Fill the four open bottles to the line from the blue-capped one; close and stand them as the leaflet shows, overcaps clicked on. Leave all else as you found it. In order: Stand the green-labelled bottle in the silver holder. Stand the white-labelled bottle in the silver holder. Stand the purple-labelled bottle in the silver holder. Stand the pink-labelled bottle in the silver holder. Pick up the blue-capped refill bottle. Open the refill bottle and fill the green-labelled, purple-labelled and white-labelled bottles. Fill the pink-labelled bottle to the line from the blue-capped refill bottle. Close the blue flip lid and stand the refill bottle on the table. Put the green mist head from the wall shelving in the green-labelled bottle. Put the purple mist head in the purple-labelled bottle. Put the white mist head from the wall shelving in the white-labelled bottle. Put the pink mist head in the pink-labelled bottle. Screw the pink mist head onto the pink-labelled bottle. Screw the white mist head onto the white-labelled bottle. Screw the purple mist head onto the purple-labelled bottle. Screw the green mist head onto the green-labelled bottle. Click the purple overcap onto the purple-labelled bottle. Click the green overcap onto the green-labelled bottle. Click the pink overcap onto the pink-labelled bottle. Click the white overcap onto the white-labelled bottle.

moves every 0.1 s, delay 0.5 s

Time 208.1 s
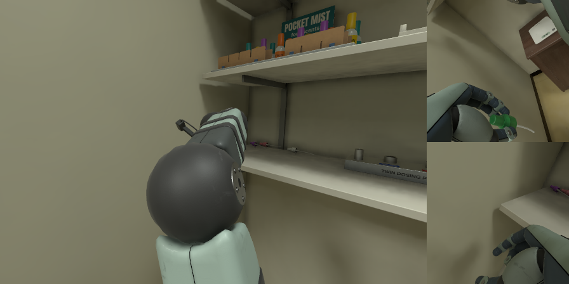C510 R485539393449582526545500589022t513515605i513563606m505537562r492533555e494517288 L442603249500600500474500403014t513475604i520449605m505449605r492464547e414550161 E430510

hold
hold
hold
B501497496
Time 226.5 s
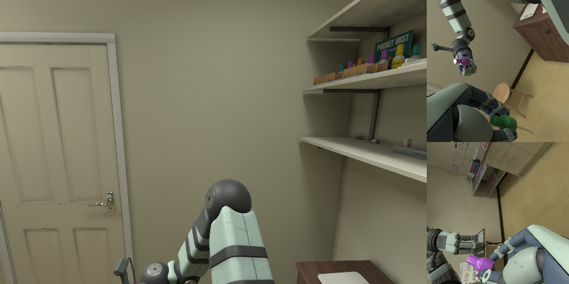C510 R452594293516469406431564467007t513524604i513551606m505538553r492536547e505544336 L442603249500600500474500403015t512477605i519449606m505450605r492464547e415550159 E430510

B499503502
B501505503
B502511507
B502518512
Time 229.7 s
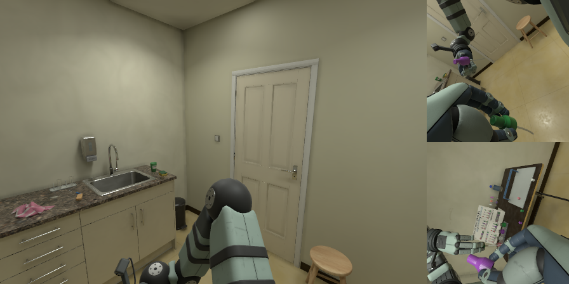C510 R453594293516469406431564467008t514524604i513551606m505538553r492536547e506544337 L443603249500600500474500403015t512477605i519449606m505450605r492464547e414550161 E430510

B502523516
B502517511
B501511507
Lt502486496i500507497
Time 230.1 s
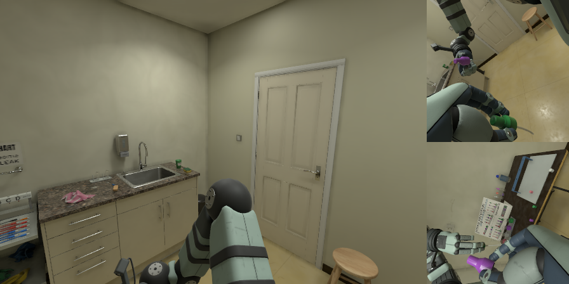C510 R453594293516469406431564467007t512524604i513551606m505538553r492536547e504544336 L443603249500600500474500403015t512477605i519449606m505450605r492464547e414550160 E430510

hold
Rt503516495
hold
hold
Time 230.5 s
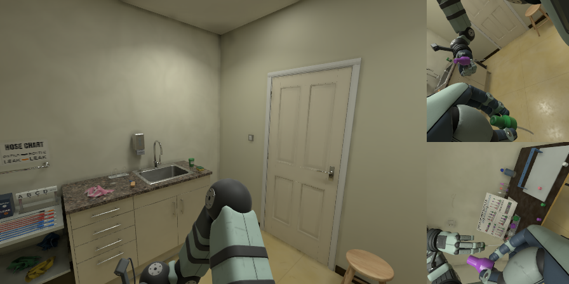C510 R452594293516469406431564467007t512524604i513551606m505538553r492536547e505544337 L443603249500600500474500403015t512477605i519449606m505450605r492464547e414550161 E430510

hold
L493506487500499500500
L485514477500497500500
L476522466500495500500
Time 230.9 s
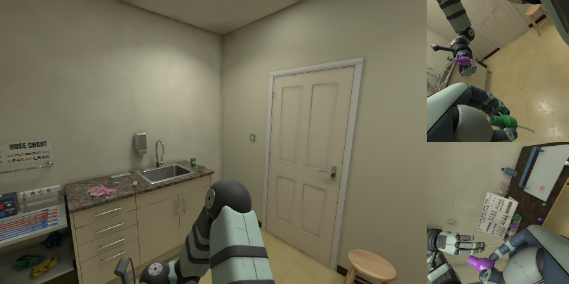C510 R452594293516469406431564467007t513524604i513551606m505538553r492536547e505544337 L443603249500600500474500403014t513476604i520449605m505450605r492464547e414550161 E430510

L469529458500494500500
L466532453500494500500
L465533451500494500500e515539451
L465533451500494500500
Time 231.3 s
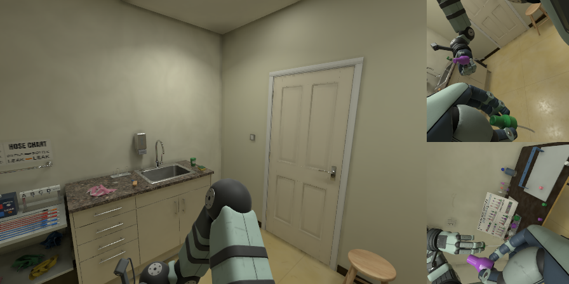C510 R452594293516469406431564467008t514524604i513551606m505538553r492536547e505544336 L441604248500600499475499403014t513476604i520449605m505450605r492464547e414551159 E430510

L465532453500494501500t502486496m500506497
L465532453499494501500
L466533453499493500500t502485496i498508498
L466532454500493500500t501484495i498508497m499507497
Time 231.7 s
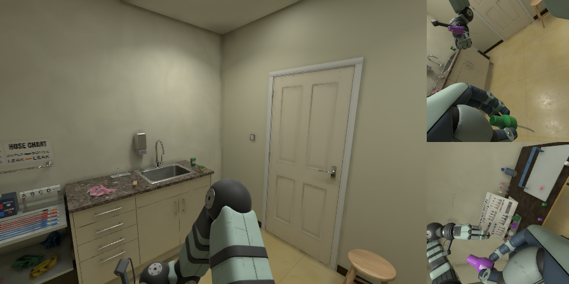C510 R452594293516469406431564467008t514524604i513551606m505538553r492536547e505544337 L429615232500600500483500401014t513476604i520449605m505450605r492464547e416563140 E430510

L465533453500494501500t501482494i498510496
L465532453499494501500t501481494i498510496m500508496
L465532454499494500500t501482494m500508496
L466532454500494500500
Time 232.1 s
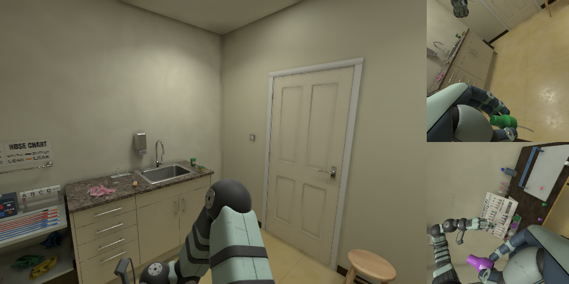C510 R452594293516469406431564467008t514524604i513551606m505538553r492536547e505544337 L413630211500600500492500400014t514476604i520449605m505450605r492464547e427578123 E430510

L466532454500493501500
L466531454499493501500
L467530456499494501500
L474524465500495501500
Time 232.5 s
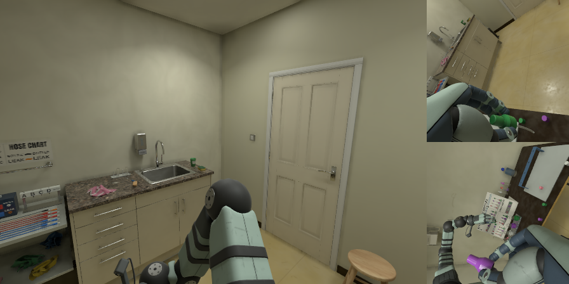C510 R452594293516469406431564467008t514524604i513551606m505538553r492536547e505544337 L397644191500600500502500400014t514476604i520449605m505450605r492464547e436585115 E430510

L481517475500496501500
L491508487
L498502496
L501499500
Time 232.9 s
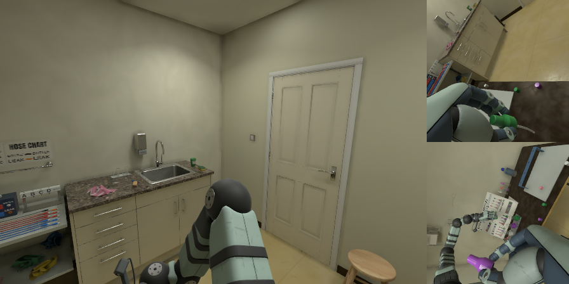C510 R452594293516469406431564467008t514524604i513551606m505538553r492536547e505544337 L382659171501600500512500401014t514476604i520449605m505450605r492464547e436588115 E430510

hold
hold
hold
L501499501
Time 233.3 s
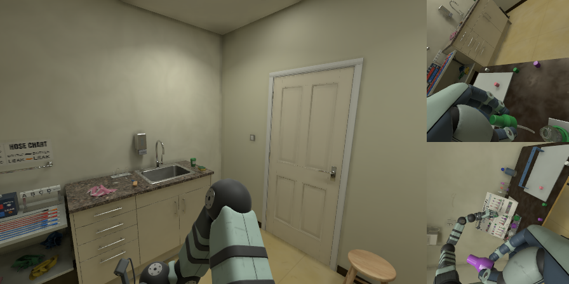C510 R452594293516469406431564467008t514524604i513551606m505538553r492536547e506544337 L373667160500600501517501401014t514476604i520449605m505450605r492464547e433588117 E430510

L501499503
hold
hold
L502500501499500500500
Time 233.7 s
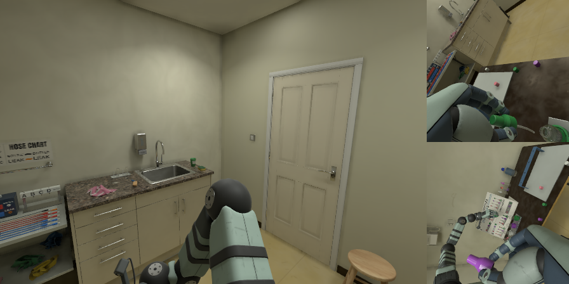C510 R452594293516469406431564467008t514524604i513551606m505538553r492536547e505544337 L373667160500600500517501402014t514476604i520449605m505450605r492464547e432588117 E430510

L504508504497500500500
Rt501516495 L505516506495500500500
L505518505e494507503
L502515502
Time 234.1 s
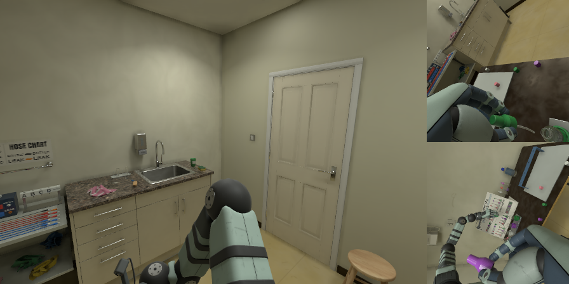C510 R452594293516469406431564467008t514524604i513551606m505538553r492536547e505544337 L373667160500600500517501402014t514476604i520449605m505450605r492464547e432588117 E430510

L501513499499500501500
L500512499
L500517498
L500521498
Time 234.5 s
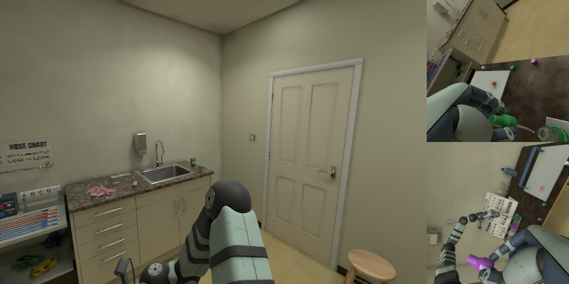C510 R452594293516469406431564467008t514524604i513551606m505538553r492536547e505544337 L374670162500600496517496402014t514476604i520449605m505450605r492464547e431589118 E430510

L499522499
L500522499
L501518499
L501514500
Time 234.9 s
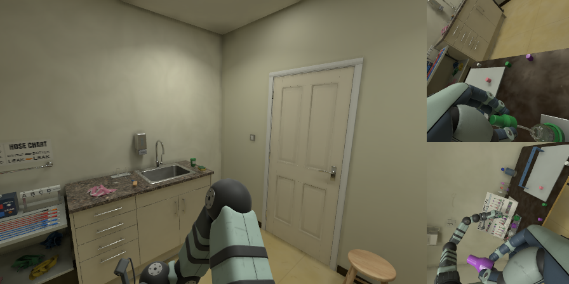C510 R452594293516469406431564467008t513524604i513551606m505538553r492536547e506544337 L374677162499600495517495402014t514476604i520449605m505450605r492464547e430591119 E430510

L501511500
L501510500
L501506500
hold
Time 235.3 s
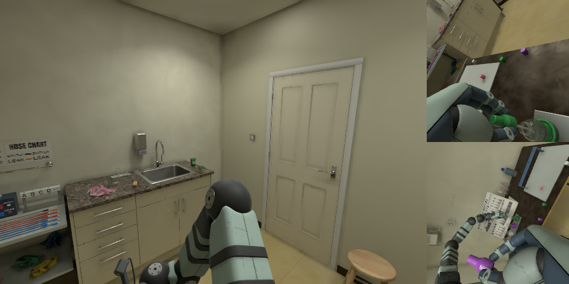C510 R452594293516469406431564467008t513524604i513551606m505538553r492536547e506544337 L373686161499600495517495402014t514476604i520449605m505450605r492464547e427594122 E430510

hold
hold
L501501499500501500500t500482494
L501501499500508500500
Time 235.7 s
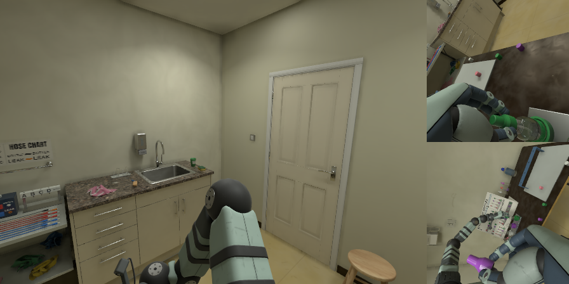C510 R452594293516469406431564467008t513524604i513551606m505538553r492536547e505544337 L373692161499600495517495402014t514476604i520449605m505450605r492464547e425596124 E430510

L502500500500516500500
L501500500500526500500
L500500499500534500500
L500500499500537500500
